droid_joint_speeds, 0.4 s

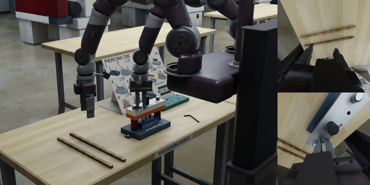R joints -43 43 35 80 0 22 84, 358 89 138, 0 0 -100, -65 -76 0, 17. L joints 27 22 53 80 0 24 40, 389 359 184, 1 0 -100, 93 -37 1, 70. Torso joints 922. Base. Camera -702 1198 736, 66 -68 -33, -72 -69 0

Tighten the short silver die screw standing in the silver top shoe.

[0.00, -0.02, 0.01, 0.02, 0.00, -0.02, -0.71, 0.82, 0.00, 0.00, 0.00, 0.00, 0.00, 0.00, 0.00, 0.26, 0.000, 0.000, 0.000, 0.000]
